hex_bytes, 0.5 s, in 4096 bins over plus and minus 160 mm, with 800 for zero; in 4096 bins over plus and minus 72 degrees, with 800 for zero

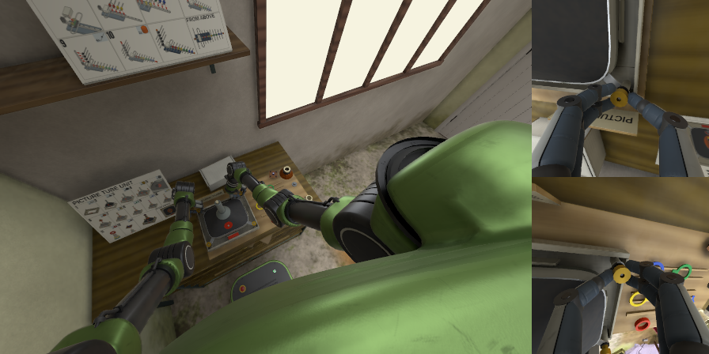R -150 939 463, 18 97 15, 73 -23 64, 14, tips 0 -17 145, 12 15 147, -12 13 146. L -376 939 357, 22 97 7, -91 23 -33, 15, tips 0 18 145, 12 -15 147, -12 -14 146. Base. Camera 1820, 0 85 52, 100 0 0

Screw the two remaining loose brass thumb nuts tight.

81980E80A7F56B0D97FFF8008008008008008008007EF7F57E07EE8037FF948D94FF2800800800800800800800800800800800800
